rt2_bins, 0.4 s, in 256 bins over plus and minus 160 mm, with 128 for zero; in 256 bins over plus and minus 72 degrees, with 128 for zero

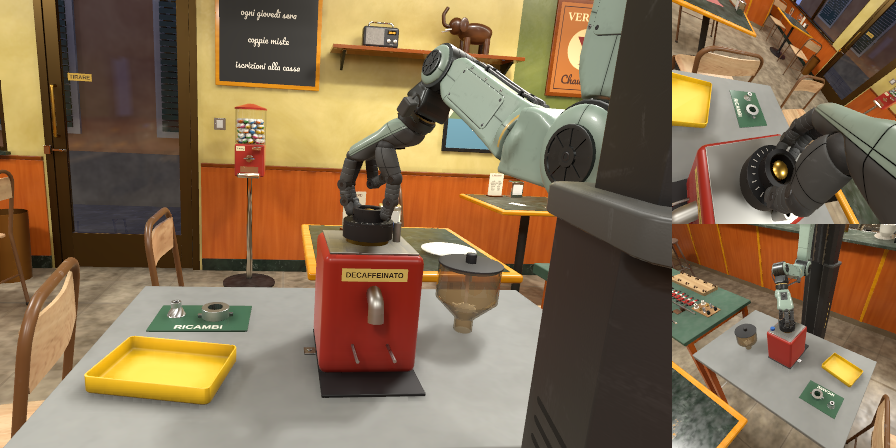R 472 248 281, 0 0 -100, 56 83 0, 49, tips 19 21 149, 31 89 150, 8 89 150, -14 52 68. Camera -325 216 418, 97 11 -21, 12 -99 5

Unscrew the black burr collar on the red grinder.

0 128 128 128 128 128 190 178 128 128 128 128 128 128 128 128 128 128 128 128
